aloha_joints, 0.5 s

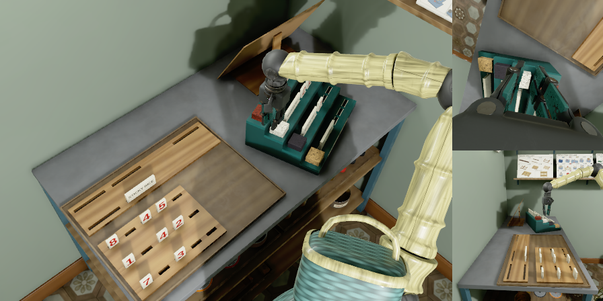R joints 154 40 25 105 -50 -70 97, 718 -339 205, 0 -1 -100, 92 39 0, 22. Torso joints 499. Base. Camera -48 294 1337, 52 -31 -80, -52 -85 0
[2.694, 0.695, 0.428, 1.829, -0.865, -1.224, 1.701, 0.20, 0.499, 0.000, 0.000, 0.000]

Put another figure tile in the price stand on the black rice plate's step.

[2.655, 0.568, 0.501, 1.930, -0.807, -1.112, 1.910, 0.20, 0.499, 0.000, 0.000, 0.000]
